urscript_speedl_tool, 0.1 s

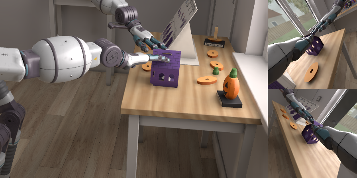R 61 591 1315, 30 93 23, 72 -38 58, 35, tips 72 128 92, 37 178 120, 6 189 126. L 86 588 1524, 23 93 -30, -58 38 72, 35, tips 72 -128 91, 37 -177 120, 6 -189 125. Base. Camera 635, 2 43 90, 100 -5 0

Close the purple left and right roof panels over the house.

speedl(in_tool([0.008, 0.000, 0.016, 0.00, 0.00, 0.00]), a=5) # right
rq_move(180) # right
set_thumb([0.000, 0.000, 0.000]) # right
set_index([0.000, 0.000, 0.000]) # right
set_middle([0.000, 0.000, 0.000]) # right
speedl(in_tool([0.000, 0.000, 0.000, 0.00, 0.00, 0.00]), a=5) # left
rq_move(180) # left
set_thumb([0.000, 0.000, 0.000]) # left
set_index([0.000, 0.000, 0.000]) # left
set_middle([0.000, 0.000, 0.000]) # left
set_base([0.000, 0.000, 0.00])
